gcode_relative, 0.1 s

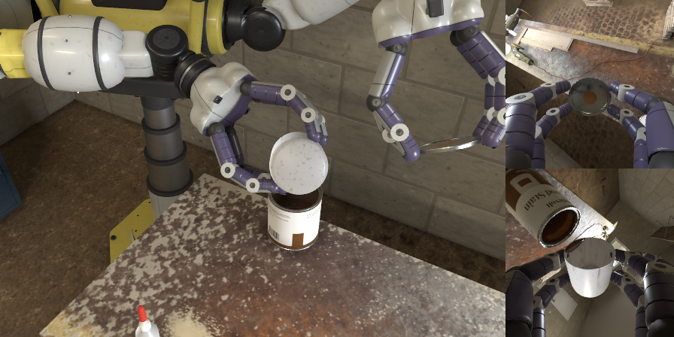R 599 499 217, 49 82 -31, -46 54 70, 91, tips 30 -58 235, 29 58 235, -29 58 235, -29 -56 234. L 661 728 337, 51 29 -81, 9 -95 -29, 84, tips 30 55 234, 29 -55 234, -29 -54 234, -29 55 234. Camera 1295 553 779, -75 -14 -64, -18 98 -1

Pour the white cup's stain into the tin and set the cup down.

T1 G91 G1 X0.0 Y0.0 Z0.0 A0.0 B0.0 C0.0 S76.1
T2 G91 G1 X0.0 Y0.0 Z0.0 A0.0 B0.0 C0.0 S68.8
